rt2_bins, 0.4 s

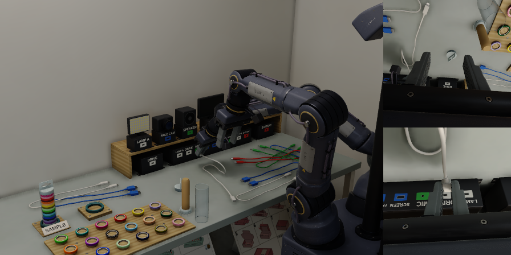R 652 142 869, 55 4 -83, -7 100 0, 12. L 336 290 1047, 31 0 -95, 0 100 0, 48. Base. Camera -703 1240 1593, 74 -58 -34, -61 -79 0

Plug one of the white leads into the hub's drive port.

0 150 126 113 128 125 119 254 128 128 128 128 128 128 144 128 128 128
